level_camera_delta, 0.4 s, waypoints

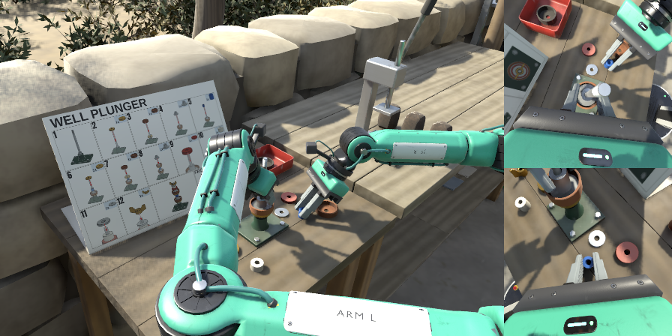R 158 631 806, -54 83 -16, -28 1 96, 20. L 54 560 761, 35 82 45, 79 0 -61, 33. Camera 654, 3 54 84, 100 -5 0

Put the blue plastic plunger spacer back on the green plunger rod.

R499495501500500500491 L500501500500500500511
